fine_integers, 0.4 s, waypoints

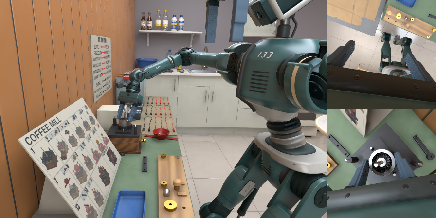R 543 -317 903, 29 37 -88, 79 -62 0, 55. L 350 261 1248, 0 0 -100, 0 -100 0, 110. Base. Camera 533 688 1224, -16 -95 -26, -99 16 3
54257,-31654,90311,-25666,-12470,-6483,5484,34993,26110,124849,31415,7,1,11000,0,0,0

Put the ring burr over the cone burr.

54310,-31584,89530,-25813,-12531,-6187,4500,34994,26090,124834,31413,8,2,11000,2,3,1
